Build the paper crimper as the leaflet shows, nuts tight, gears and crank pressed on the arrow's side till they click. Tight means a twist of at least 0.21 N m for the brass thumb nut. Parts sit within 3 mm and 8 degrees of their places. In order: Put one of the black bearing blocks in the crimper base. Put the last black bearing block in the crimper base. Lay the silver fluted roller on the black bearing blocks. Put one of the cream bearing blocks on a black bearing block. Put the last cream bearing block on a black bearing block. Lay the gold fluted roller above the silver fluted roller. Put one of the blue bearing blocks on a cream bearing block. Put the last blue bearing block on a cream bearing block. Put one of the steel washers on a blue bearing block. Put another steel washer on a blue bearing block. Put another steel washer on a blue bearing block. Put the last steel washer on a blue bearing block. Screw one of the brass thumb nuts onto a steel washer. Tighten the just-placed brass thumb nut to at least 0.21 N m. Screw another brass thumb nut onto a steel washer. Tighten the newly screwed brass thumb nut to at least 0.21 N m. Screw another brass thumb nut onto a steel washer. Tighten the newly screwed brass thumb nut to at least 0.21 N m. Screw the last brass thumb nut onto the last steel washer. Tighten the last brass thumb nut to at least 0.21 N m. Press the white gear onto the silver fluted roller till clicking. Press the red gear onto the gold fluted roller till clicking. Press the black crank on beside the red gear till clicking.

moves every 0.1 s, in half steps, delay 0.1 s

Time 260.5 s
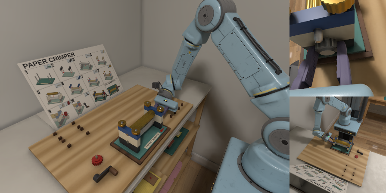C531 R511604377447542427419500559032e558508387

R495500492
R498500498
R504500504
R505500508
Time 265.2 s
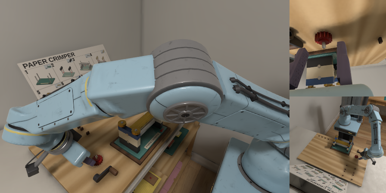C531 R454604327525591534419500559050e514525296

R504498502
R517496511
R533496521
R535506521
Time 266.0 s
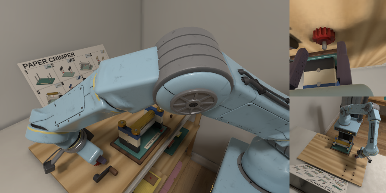C531 R461609332525591534419500559050e516521296

R502518496
R502510498
hold
hold
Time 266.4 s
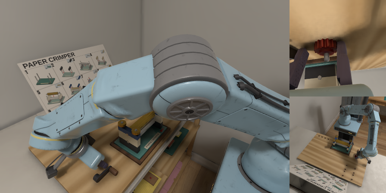C531 R461613331525591534419500559050e515523296

R500498500500500500460
R500498500500500500460
R500500500500500500460
R500500500500500500464
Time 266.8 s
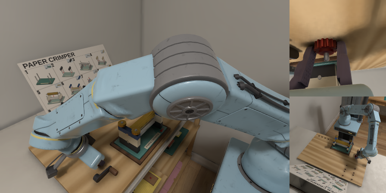C531 R461613331525591534419500559033e515523296

hold
hold
hold
hold
R500478498496500502500
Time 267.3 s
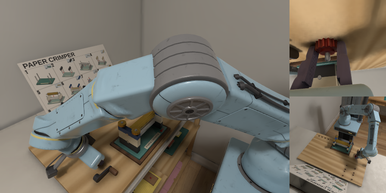C531 R461613331525591534419500559032e515523296

R500452498492500505500
R500424498485500513500
R498410498477500518500
R506404504470500520500
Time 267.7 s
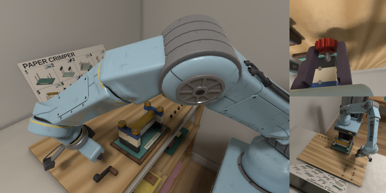C531 R461603331520594529419500559032e520515298

R517412515470500520500
R530428528470500522500
R543444539468500522500
R556462554468500522500
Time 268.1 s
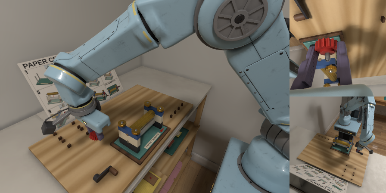C531 R465585334505600508419500559032e532498310

R565476565470500520500
R571484570470500520500
R573486570470500520500
R573486572472500522500
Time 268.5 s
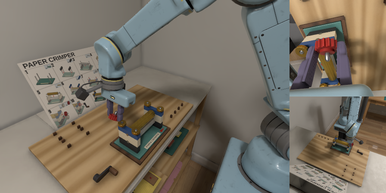C531 R478579347489598485419500559032e547486326

R573486572472500520500
R573486572470500520500
R573486572470500520500
R573486570472500520500
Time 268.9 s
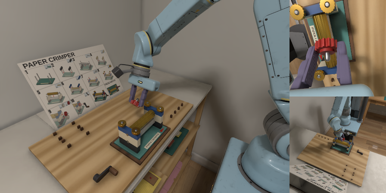C531 R494576362474590465419500559032e559481340

R571488570472500520500
R565498563470498522500
R556514554468498522500
R543536541468500522500
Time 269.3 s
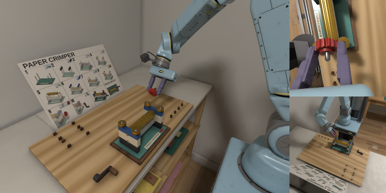C531 R509573377461575447419500559032e566482354

R528556526470500522500
R513576509472500522500
R502584500472500520500
R494570494479500514500
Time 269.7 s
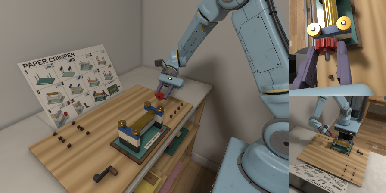C531 R516584383450554432419500559032e565493373

R493546489487500509500
R497520490
hold
R500500500500500500500
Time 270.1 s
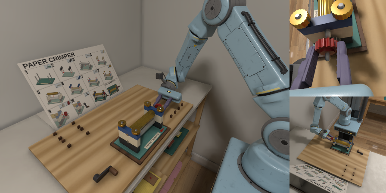C531 R515595381446542427419500559032e562503384

hold
R498500500
R496500496
R493500491
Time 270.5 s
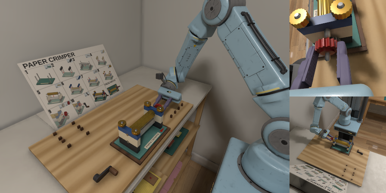C531 R515595381446542427419500559032e561503384

R491500489
R491498487
R493500489
R493500489
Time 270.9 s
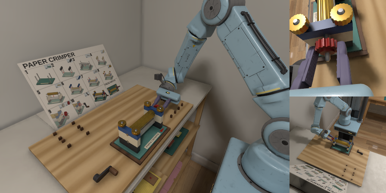C531 R513595379446542427419500559032e560502383

R491500489
R493500489
R495500492
R495500492
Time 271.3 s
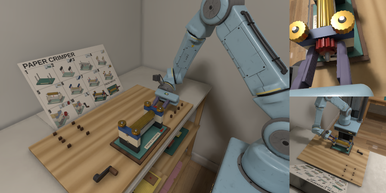C531 R511595377446542427419500559032e559502382

R493500489
R491500487
R489500485
hold
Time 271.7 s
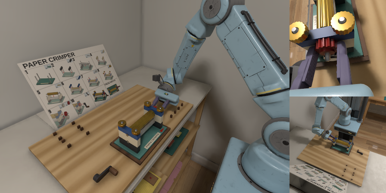C531 R511595377447543427419500559032e559502381

hold
R495500492
R500500498
R504500504
R505500508
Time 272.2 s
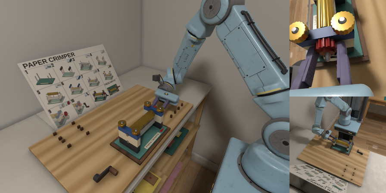C531 R511595377447543427419500559032e559502381

R505498508
hold
hold
R500500500e492500497
R498500496500500500514
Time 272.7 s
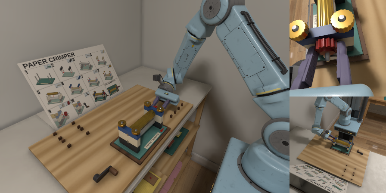C531 R511595377447543427419500559032e559502382

hold
R498500498
hold
hold
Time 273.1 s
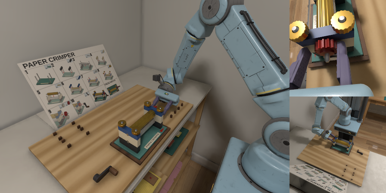C531 R511595377446543427419500559046e558502381

hold
R505492510
R509480519502498502484
R509452519514494505500
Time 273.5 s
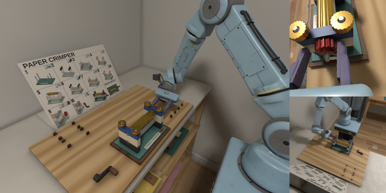C531 R512594378447543427419500559046e559502381

R505424510529490510500
R500404498543484513500
R493404483551478514500
R477428454553474514500
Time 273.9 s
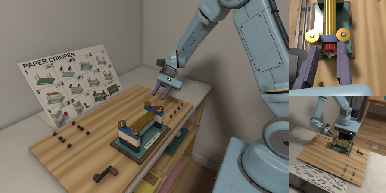C531 R512578380449556434415480548030e566490371

R463456427555470512500
R453486412549472510500
R451504406544474507500
R453512406540474505500
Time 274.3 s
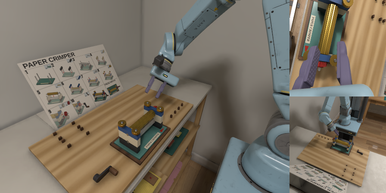C531 R504570364456574449410459518030e571479350

R451514404540474505500
R451514404538472503500
R451514406536472501500
R451514406536470499500
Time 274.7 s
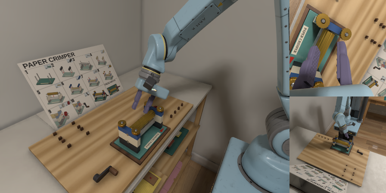C531 R494573343463586464411456486030e569476338

R451516406536470499500
R451520406536468497500
R455526410537466495500
R462550423541462493500
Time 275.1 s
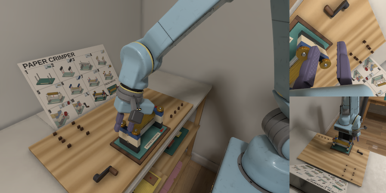C531 R483577323472594481418466455030e562478327

R469574439541458491500
R481594462539460489500
R493600485533464486500
R500582498525472490500
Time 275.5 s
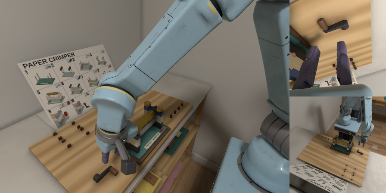C531 R478594312481598502434489426030e547485313

R502558502517482493500
R502528502508492497500
hold
R500500502
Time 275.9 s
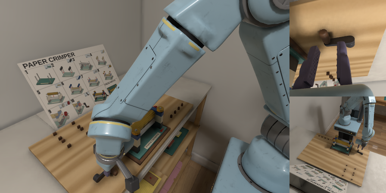C531 R478604312485598510443500418030e539493306

R502500500
R502502502
R499510516500502500500
R498520528500506500500
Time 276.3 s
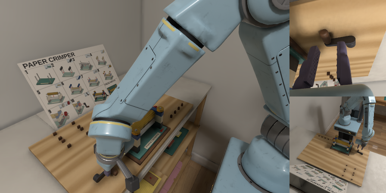C531 R478605313485598510443500418030e539493306

R498532522
R501538510
R500532506
R497520508
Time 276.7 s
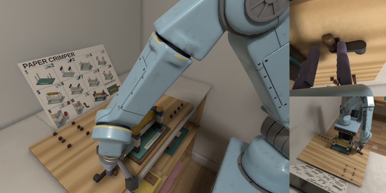C531 R478612317486598510441500419030e534496308

hold
R500502502
R500500500500500500470
hold
